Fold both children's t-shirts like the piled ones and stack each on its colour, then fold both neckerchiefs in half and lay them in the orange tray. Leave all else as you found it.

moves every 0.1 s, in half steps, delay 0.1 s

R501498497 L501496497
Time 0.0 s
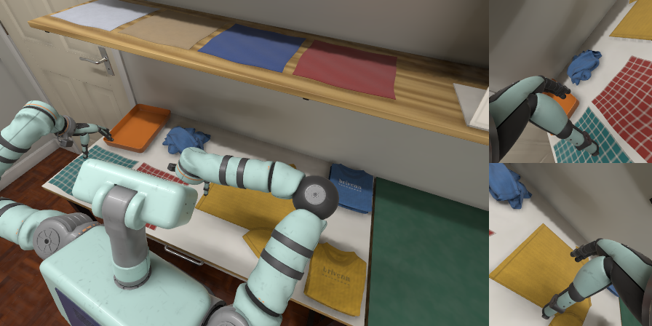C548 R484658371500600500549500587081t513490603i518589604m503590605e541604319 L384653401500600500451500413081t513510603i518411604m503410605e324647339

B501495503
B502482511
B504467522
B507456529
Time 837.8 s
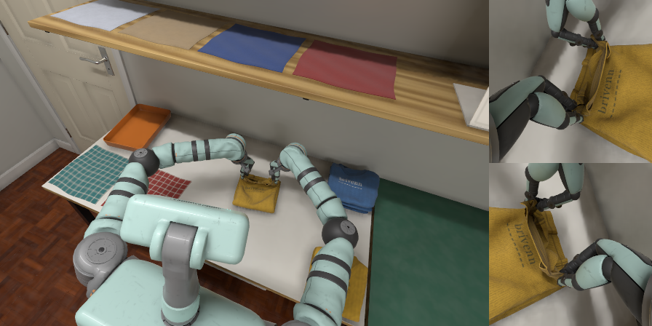C548 R540697405506598479471521593000t513531606i518542606m504544606e570652323 L509697410485598484435478427000t513469605i518458605m504461603e429648378

R500510500 L499510503
hold
hold
hold
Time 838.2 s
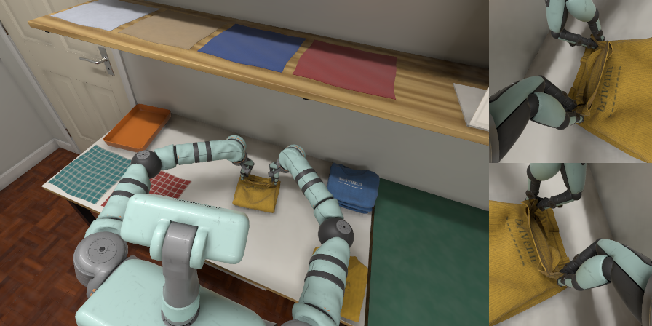C548 R541700406507598479470522593000t513531606i518542606m504544606e568654324 L510700411485597483435477428000t513469605i518458605m504461603e430649378

hold
hold
R501506497497500499500 L498508497
R501514497 L498516497498502501500
R499518496497498499500 L499518498
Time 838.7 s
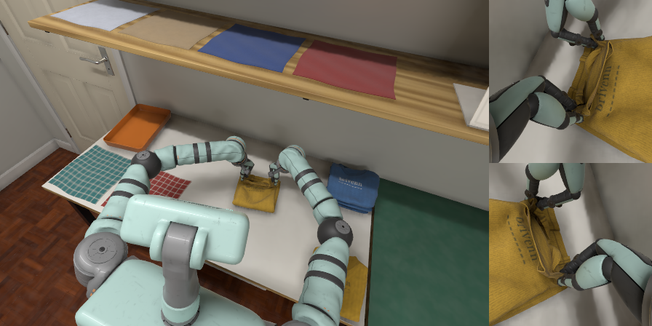C548 R541701406507597478470523593000t513531606i518542606m504544606e568654324 L509701410485597483435477428000t513469605i518458605m504461603e429650378

R499518496 L499518496
R501510497 L499510496499500503500
hold
Li495528482
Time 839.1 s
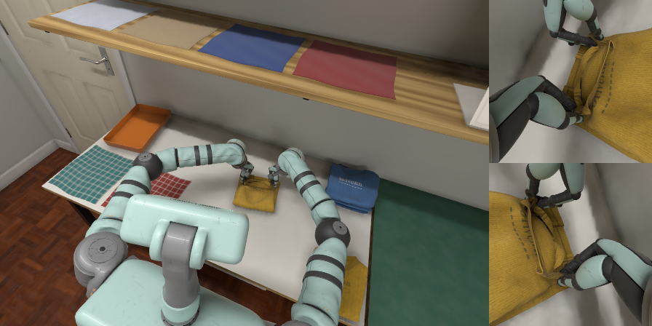C548 R541705406507597477469524592000t513530606i518542606m504544606e567656324 L509705410483597482435476428000t513469605i518458605m504461603e430652378

hold
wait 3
R499498498506500501500t506543474i496473484 L500498500504500495500t506460476i495527483m501509494
R499498498511502502500t503529485i498486492m500495495 L500498500509500492500t503474487i497515492m500500498
R500498500512502504500t500501497i500508500m499512499 L502498499511498491500t500500498i499491500m500483502
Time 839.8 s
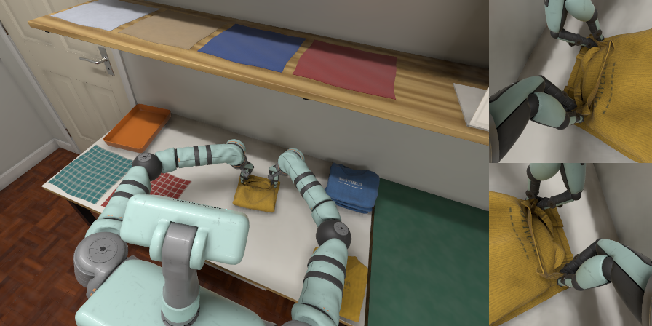C548 R541705406507598480469521593000t513531606i518542606m504544606e567656324 L510705411486598484434479428000t513469605i519458606m503461603e430652378

R500498500513502506500t500482499i500524500m499518500 L503498501511498491500t500518500i499476500m500473502
R498498501515502505500t500477499i499524499m500517500 L501498502511498491500t500523500m500476502
R498496501514502503500i498523498m500514500 L501496502511498491500t500520500i499477498
R498494501512502504500t500491500i499508499m500507500 L503494501509498492500t500509500i499491499
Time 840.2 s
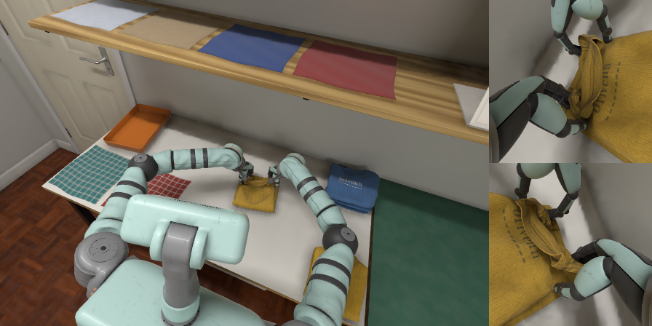C548 R540705408503600491471509595041t513513604i518567605m504564605e573659321 L511705412494600493434491425041t513487604i518434605m503433606e425654378

R500494500512500504500t500498500i500501500 L500496500509498492500t500502500i500498500
R500496500512500504500i501497501 L502496499511498491500
R498496501515502505500 L502496499511498491500
R498494501515502505500 L501496502511498491500i500501500
